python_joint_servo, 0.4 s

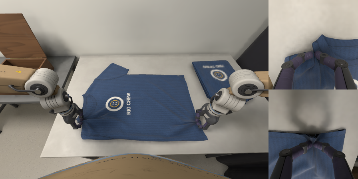R joints 86 52 -118 117 -62 -17 -30, 293 -333 28, 1 0 -100, -100 -1 -1, 1, tips 0 -9 144, 0 8 143. L joints 88 40 -121 117 -61 -17 -17, 295 278 27, 0 0 -100, 100 1 0, 1, tips 0 11 144, 0 -7 143. Torso joints 545. Base. Head 0 54. Camera 91 0 605, 58 0 -81, 0 -100 0
right.servo_j([1.499, 0.912, -2.059, 2.035, -1.081, -0.295, -0.518])
right.gripper.move(0.001)
right.move_thumb(0.000, -0.009, 0.144)
right.move_index(0.000, 0.008, 0.143)
left.servo_j([1.530, 0.704, -2.110, 2.040, -1.062, -0.291, -0.292])
left.gripper.move(0.001)
left.move_thumb(0.000, 0.011, 0.144)
left.move_index(0.000, -0.007, 0.143)
torso.move(0.545)
base.move(0.000, 0.000, 0.000)
head.move(-0.001, 0.948)

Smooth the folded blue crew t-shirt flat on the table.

right.servo_j([1.603, 0.913, -2.049, 2.058, -1.147, -0.209, -0.483])
right.gripper.move(0.000)
right.move_thumb(0.000, 0.017, 0.128)
right.move_index(0.000, -0.027, 0.120)
left.servo_j([1.617, 0.716, -2.075, 2.062, -1.126, -0.201, -0.269])
left.gripper.move(0.000)
left.move_thumb(0.000, -0.016, 0.128)
left.move_index(0.000, 0.027, 0.120)
